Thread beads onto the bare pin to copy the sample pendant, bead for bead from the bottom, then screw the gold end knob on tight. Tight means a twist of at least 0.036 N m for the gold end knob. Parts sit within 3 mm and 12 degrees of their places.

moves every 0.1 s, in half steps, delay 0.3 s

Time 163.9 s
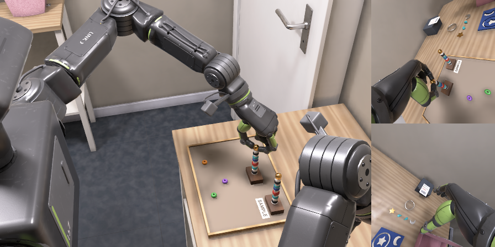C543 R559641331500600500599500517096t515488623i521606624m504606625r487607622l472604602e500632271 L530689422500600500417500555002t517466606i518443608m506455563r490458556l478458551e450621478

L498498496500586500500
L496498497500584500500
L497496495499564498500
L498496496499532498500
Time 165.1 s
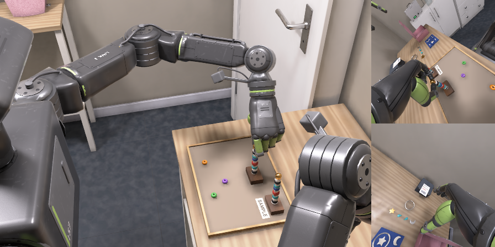C543 R559641331500600500599500517096t515488623i521606624m504606625r487607622l472604602e500632271 L530689422500600499496500600001t517466606i518443608m506455563r490458556l478458551e462640471

L498498501500454500500t499507499i499492499m500501503r500501502l500501501
L499498503500418500500t500507500i499492500m500501506r500503503l501503503e449482541
L497496504500410500500t500502499i499495500m500502507r500501506l500501504e447468537
L496496502499416498500m500500506r500501504l501502504e461466526
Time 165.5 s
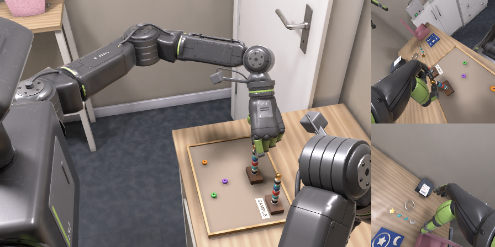C543 R559641331500600500599500517096t515488623i521606624m504606625r487607622l472604602e500632271 L530689421500600500489500599006t517469607i518440608m506455563r490458556l478458551e462640472

Re502502504 L497498499499422498500m500500505r500500503l500501506e472468516
L499498498497426499500t500499500r500500502
L496500500498426501500m500500502r500500502
L497496499500426500500r500500502e504500498
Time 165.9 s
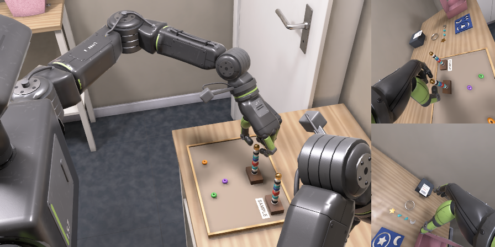C543 R558640331500600500599500517096t515488623i521606624m504606625r487607622l472604602e500631270 L530688422500600500432500573012t517473606i517434608m506457571r490460561l479460555e452634479

L497498499500420500500m500500501r500500502
L498498501500416500500r500500502
L500496500500408500500r500500502
L499498498500400500500e564492453
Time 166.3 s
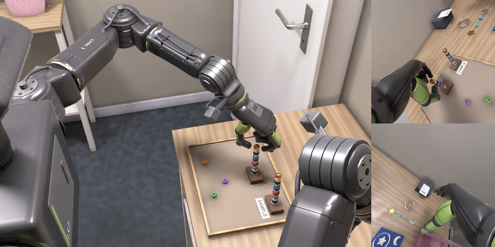C543 R558640331500600500599500517096t515488623i521606624m504606625r487607622l472604602e500632271 L530689422500600499402500519012t517472606i517433608m506457574r490460564l478461559e450631480

L496498497500394500500e572490442
L497498499501390502500e577496431
L496498500501390502500e575504425
L495500498502390504500e567488420
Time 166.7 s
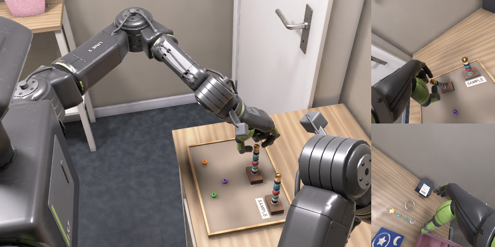C543 R559641331500600500599500517096t515488623i521606624m504606625r487607622l472604602e500632271 L530689422501600498409500458012t517472606i517433608m506457574r490460566l478461559e458631475

L495500498502390504500e559460413
L495498498501390502500e549444409
L495496498501390502500e538444410
L496496497501390502500e533466417
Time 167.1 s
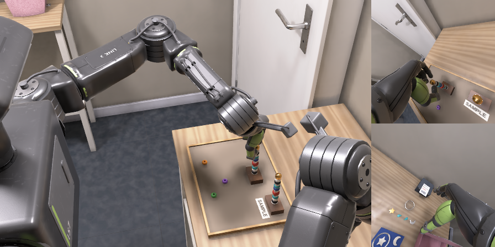C543 R559641331500600500599500517096t515488623i521606624m504606625r487607622l472604602e500632271 L530689422501600499468499405012t517472606i517433608m506457574r490460566l478461559e472629460

L499494498500420500500e523492446
L498496501500464500500
hold
hold
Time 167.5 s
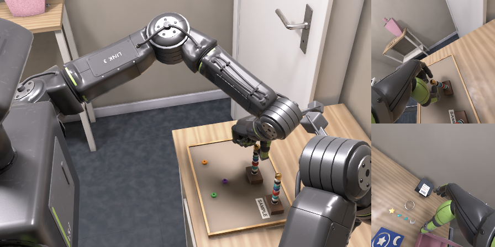C543 R559640330500600500599500517096t515488623i521606624m504606625r487607622l472604602e500632271 L530689422501600500546500411012t517472606i517433608m506457574r490460566l478461559e481619442

Lt500499500i500501500
Lt500495500i500505500
hold
Li500505500
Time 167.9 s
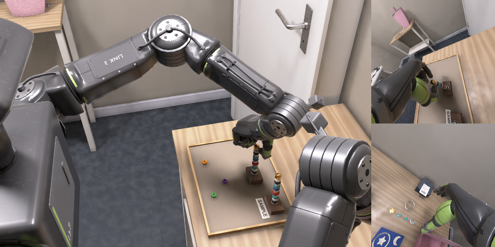C543 R559641331500600500599500517096t515488623i521606624m504606625r487607622l472604602e500632271 L529689422501600500553500415012t517472606i517433608m506457574r490460566l478461559e482619440

Li501505500
Lt500499500i501505500
Lt500504500i501505500
L498498501500528500500t500501499i500501499
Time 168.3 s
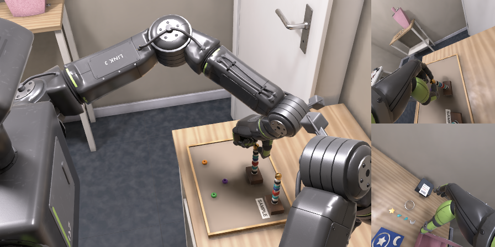C543 R559641331500600500599500517096t515488623i521606624m504606625r487607622l472604602e500632271 L529689422501600500552500415005t517467606i518438608m506457574r490460566l478461559e482619440

L498498501500574500500t501496498i500503498m500500498r500499498l501500498
L497498504500602500500t501492497i501504497m500500497r500500497e472466543
L497498504500610500500t501494498i501505497m500500497l501499497e463466552
L499498503499612498500t500494498i501507497m500500497r500500497e454474561
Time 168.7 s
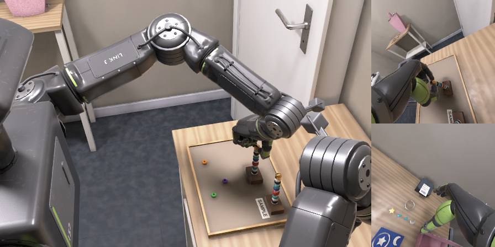C543 R559641331500600500599500517096t515488623i521606624m504606625r487607622l472604602e500632271 L530689422500600500539500408005t517470606i519442608m506457574r490460566l478461559e482619440

L498500501500612500500m500500497r500500497l501500498e448486570
L500496500500612500500m500500497r500500497l500500498e443494575
L501498502500610500500m500500497r500500497l500500498e435504577
L501498502499610498500t500494497m500500497l500500498e432512574
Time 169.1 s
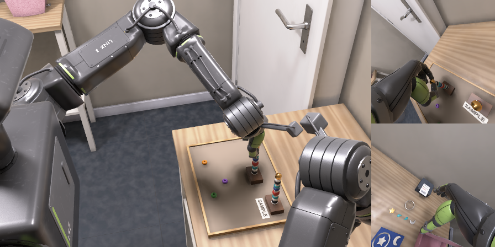C543 R559641331500600500599500517096t515488623i521606624m504606625r487607622l472604602e500632271 L530689422500600500458500409001t518466606i518443607m506457570r490460562l479460556e474612452

L500498500497608499500m500500497r500499497l500499498e434518566
L500496500497598499500e447516551
L501498502499580498500i501507496m500499497l500499498e462514532
L501498502500568500500r499499498
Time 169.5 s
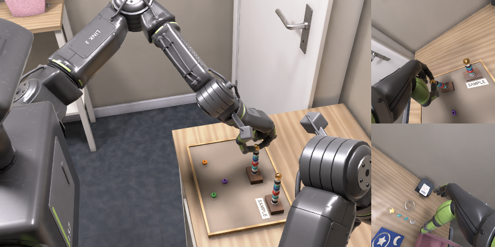C543 R559641331500600500599500517096t515488623i521606624m504606625r487607622l472604602e500632271 L530689422500600500405500470001t518466606i518443608m506457567r490460559l479460554e460612467

L500498500498564501500
L500498500500564500500e491538518
L502498499499564498500i501507497m500499499r500498499l500499499e498560519
L500498500499562498500e504568513
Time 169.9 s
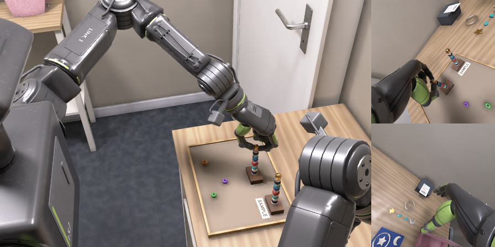C543 R559641331500600500599500517096t515488623i521606624m504606625r487607622l472604602e500632271 L530689422499600500404499528001t518466606i518443607m506456563r490459557l479459552e452615475

L497498499500568500500e513572505
L496498497500578500500e528580493
L498498496500584500500e543572479
Re502502504 L498498496499586498500e549550464
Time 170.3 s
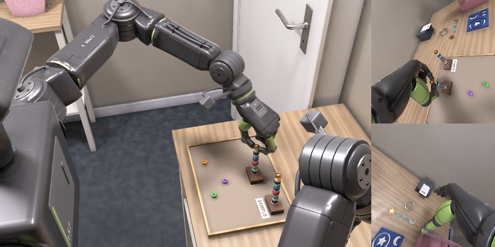C543 R559641331500600500599500517096t515488623i521606624m504606625r487607622l472604602e500632271 L530689422500600500427500569002t518466606i518443608m506455562r490457556l478458551e451625479

L497498495499580498500
L498496496500552500500
hold
hold
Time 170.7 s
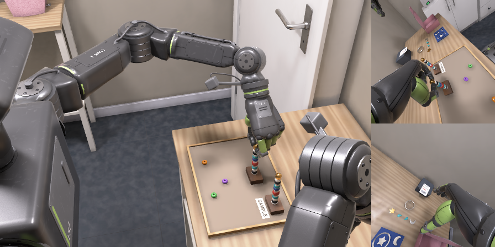C543 R559641331500600500599500517096t515488623i521606624m504606625r487607622l472604602e500632271 L530689422500600499480501598002t518466606i518443608m506455562r490457556l478458550e458639475

hold
hold
Lt499496498i501506497
Lt500498499i501502499
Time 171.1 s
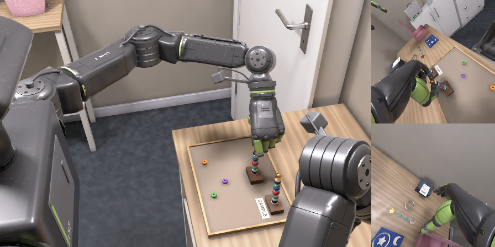C543 R559641331500600500599500517096t515488623i521606624m504606625r487607622l472604602e500632271 L530689421499600500495500600002t518466606i518443608m506455562r490457556l478458550e462641471

L498496501502498499500t500501500i500499500
L498496501502492499500t501503500i500497500
L498498501500456500500t500505500i499496500
L498500501500418500500t500508500i499492499m500501505r500501502l500501501
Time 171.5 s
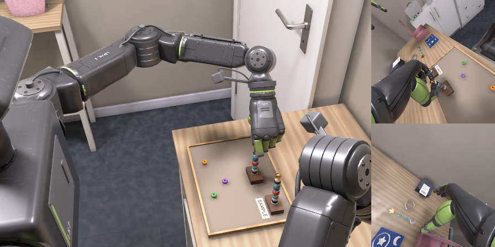C543 R559641331500600500599500517096t515488623i521606624m504606625r487607622l472604602e500632271 L530689422499600500495500600002t518466606i519442608m506455562r490457556l478458550e463640471

Re502500504 L496498502499408498500t499505500m500501506r500502506l501502505e444470541
L496496500499414498500t499501500i499496499r500502504l500502504e458460528
L497496499499418498500i500499500m500500506r500501507l501501506
L497498499500422500500m500500505r500501505l500501504
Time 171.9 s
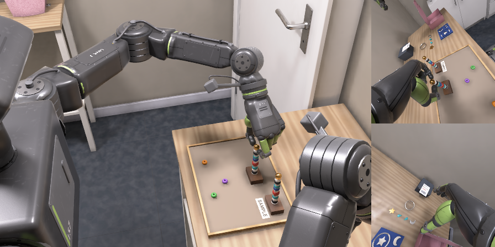C543 R559641331500600500599500517096t515488623i521606624m504606625r487607622l472604602e500632271 L530689422499600501456499590012t518473606i518436608m506456565r490457557l478459551e457640476

L498496501500424500500m500501505r500501505l501501504e496472500
Re499494498 L498498501500422500500r500500502l500500502e506474495
L497498499499420498500r500500501e518482487
L497496499499416498500m500500501l500500501
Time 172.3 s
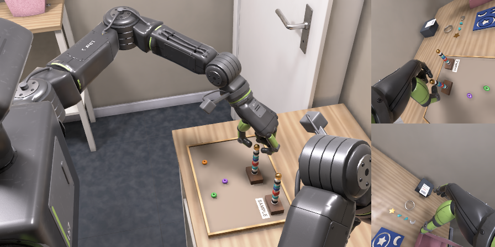C543 R559641331500600500599500517096t515488623i521606624m504606625r487607622l472604602e501633271 L530689422499600500413499550012t517472606i517433607m506456572r490460564l479461558e449632480

L497498499500408500500
L499496498500398500500
L497498499500390500500e575490439
L497498499501390502500e576490429
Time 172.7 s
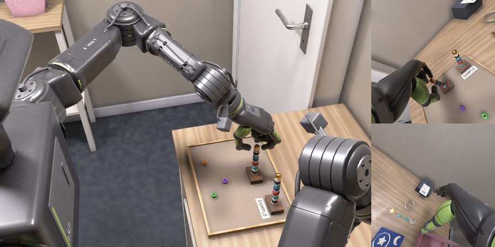C543 R558641331500600500599500517096t515488623i521606624m504606625r487607622l472604602e500632271 L530689422500600499400500491012t517472606i518433608m506457574r490460566l479461559e452628478

L497498499501390502500e574500423
L495500498501390502500e566504421
L494500496501390502500e557478416
L494498496499390503500e548456412
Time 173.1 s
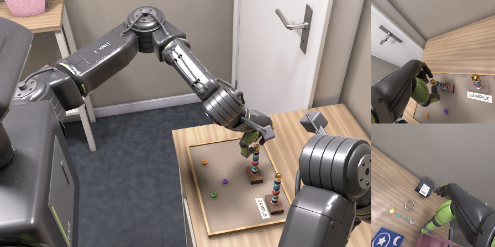C543 R559641331500600500599500517096t515488623i521606624m504606625r487607622l472604602e500632271 L530689422501600499436500423012t517472606i518433608m506457574r490460566l479461560e466626467

L496494497501390502500e538450410
L496498497501394502500e531470418
L499494498500428500500e519486448
L498496501498470501500e507496479
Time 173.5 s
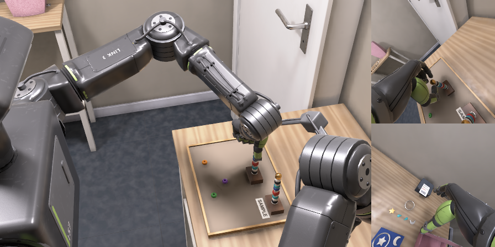C543 R559640331500600500599500517096t515488623i521606624m504606625r487607622l472604602e500632271 L530689422501600500513499401012t517472606i518433608m506457574r490460566l479461560e478622450

L496498502e502502495
hold
Lt500497500i500503500
Lt500495500i500505500
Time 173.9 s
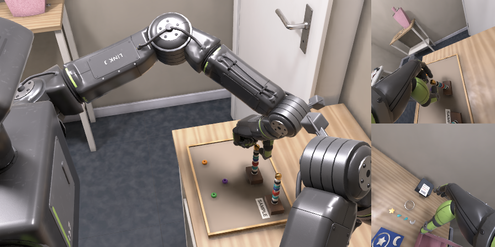C543 R559641330500600500599500517096t515488623i521606624m504606625r487607622l472604602e500632271 L529689422500600500553500415012t517472606i518433608m506457574r490460566l479461560e482617439

hold
Li501505500
Li501505500
Lt501499500i501505500
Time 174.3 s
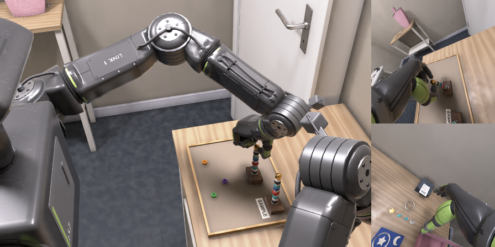C543 R559641331500600500599500517096t515488623i521606624m504606625r487607622l472604602e500632271 L529689422500600500553500415007t517469606i518437608m506457574r490460566l479461560e482618439

L496498502500502500500t501502500i500501500
L498500501500538500500t501499499i500501499m500500499l500500499
L499500503499582498500t500496497i500503497m500500497r500500497l500500498
L497498504499606498500t500494497i501505497l501500497e468464545
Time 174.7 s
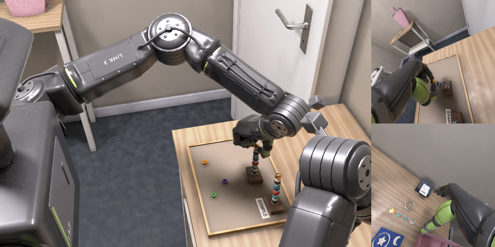C543 R559641331500600500599500517096t515488623i521606624m504606625r487607622l472604602e500632271 L529689422500600500552500415003t517468607i519441608m506457574r490460566l479461560e482618439

L497496504502610499500m500500497r500500497e461466553
L499496503502612499500t500494498i501507498m500500497r500500497l501499497e456476560
L501498502500612500500m500500497r500500497e448486570
L501498502498612501500m500500497l500500498e441498578
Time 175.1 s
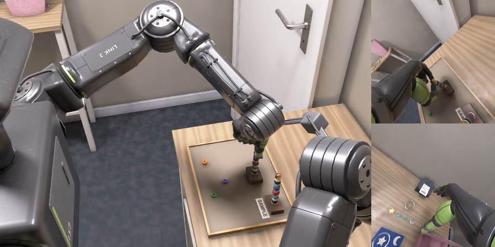C543 R559641331500600500599500517096t515488623i521606624m504606625r487607622l472604602e500632271 L530689422500600499495500400002t518466605i518442607m507457572r490460563l479461557e478613445

L500498500498610501500m500500497r500500497l500500498e434524588
L498498501499592498500m500500497l500500498
L499498503499570498500
L500498500499558498500m500500497r500499498l500499498
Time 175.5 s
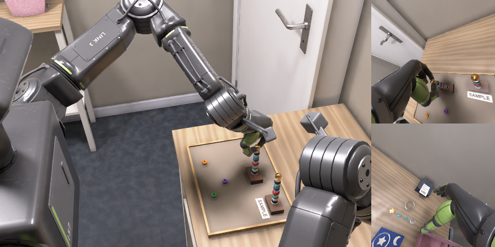C543 R559641331500600500599500517096t515488623i521606624m504606625r487607622l472604602e500632271 L530689422499600500422499437001t518466606i518442608m507457568r490460560l479461555e467609459

L501498497499556498500
L499498498500556500500
L498498501498556501500m500499499r499499499l500499499e476520523
L498498501498554501500e481522520
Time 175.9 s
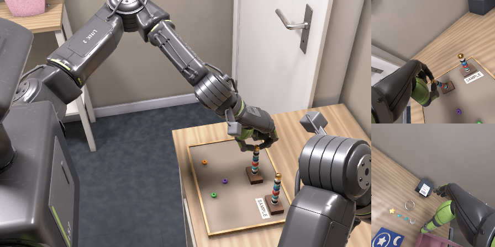C543 R559641331500600500599500517096t515488623i521606624m504606625r487607622l472604602e500632271 L530689422500600500401500486001t518466606i518442608m507457565r490459558l479460552e456614472

L498498501500554500500t499496498i501505497r500499499
L498498501500556500500t499498499i501503498r500498499
L497496499500556500500m500500501r500499500l500500501
L499498498501556497500m500500502r500500501
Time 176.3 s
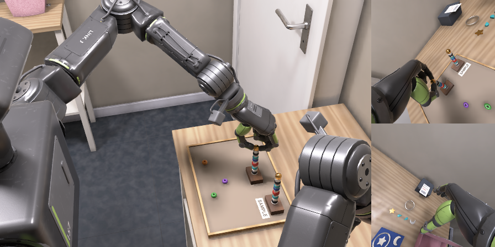C543 R558640331500600500599500517096t515488623i521606624m504606625r487607622l472604602e500632271 L530689422499600499404500527002t518466606i518442608m507456563r490458557l478459551e451618477

L500498500501558497500r500501502l500500502
L498498501500558500500
L496498497500558500500
L497498495500556500500
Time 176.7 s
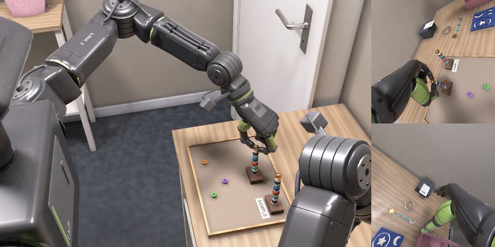C543 R559641331500600500599500517096t515488623i521606624m504606625r487607622l472604602e500632271 L530689422500600500422500563002t518466606i519442608m507456564r490458557l478459552e450622478

L498498496500556500500e532520480
L498498496500558500500e537516475
L498496496500556500500i500504499l501500499e539514472
L499496498500546500500t499497498m500500499r500499499
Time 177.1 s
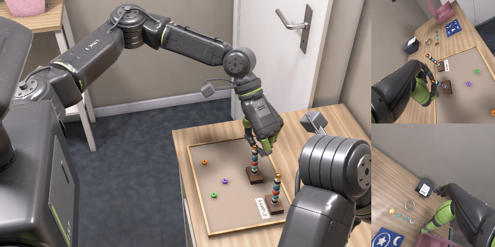C543 R559641331500600500599500517096t515488623i521606624m504606625r487607622l472604602e500632271 L530689422500600500455500589002t518466606i519442608m507456565r490458558l478459553e454630477

L497498499500532500500t499498499
L497498499500518500500m499500500
Lm500500501r500500501l500500501
hold
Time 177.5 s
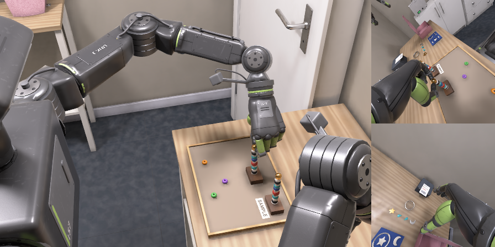C543 R559641331500600500599500517096t515488623i521606624m504606625r487607622l472604602e500632271 L530689422499600500490500600001t517466606i518443608m507456565r490458558l479459552e461632472

L496498500
hold
Li501502499
Lt500499500i500501500
Lt500501500i500499500
Lt500503501i499497500
L498498501502496499500t500505501i499495500
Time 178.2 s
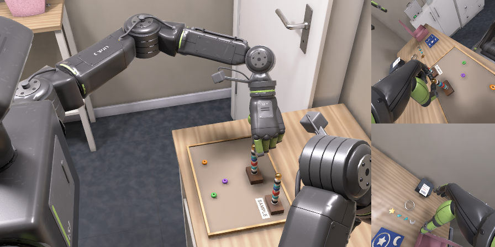C543 R559641331500600500599500517096t515488623i521606624m504606625r487607622l472604602e500632271 L530689422499600500495500600002t517466606i519443608m507456565r490458558l478459553e463633471

L498498501502464499500t500508501i499492499m500501503r500500502l500501502
L499496503500422500500t500504500m500501505l500502503e452480537
L497494504499410498500i500497500m500500506r500503504l500501502e446466536
L498494501499420498500m500500506r500502504l500500502e460462522
L497496499499428498500r500501504l500500502e473456509
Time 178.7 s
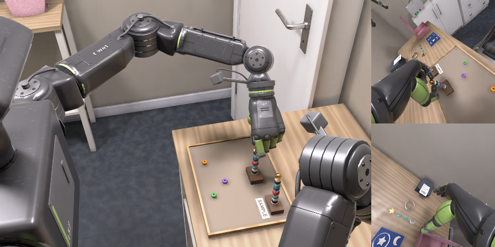C543 R559641331500600500599500517096t515488623i521606624m504606625r487607622l472604602e500632271 L530689422499600501485499599009t517471607i518437608m507456566r490458559l478459553e461633473

L501494497499440498500r500500502e485452501
L498498496497466499500r500500502l500500502e495472498
Lr500500502e499490498
L498500501500498500500l501501502
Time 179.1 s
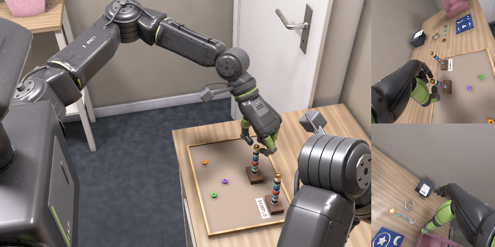C543 R558640331500600500599500517096t515488623i521606624m504606625r487607622l472604602e500632271 L530688422500600500431500572012t517473607i518434608m507457573r490460564l478460556e451624478

hold
L497496499
Lt500495500i500505500
hold
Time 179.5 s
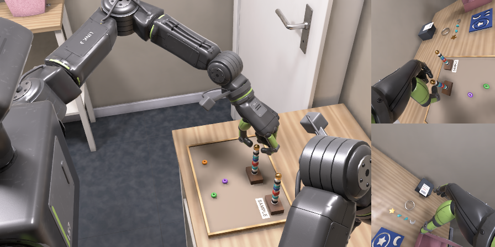C543 R559641331500600500599500517096t515488623i521606624m504606625r487607622l472604602e500632271 L530689422500600499421501561012t517473607i518434608m507457574r490460566l478460559e450620478

Li501505500
Lt501497500i501505500
Lt501498499i501505500
Li500503500
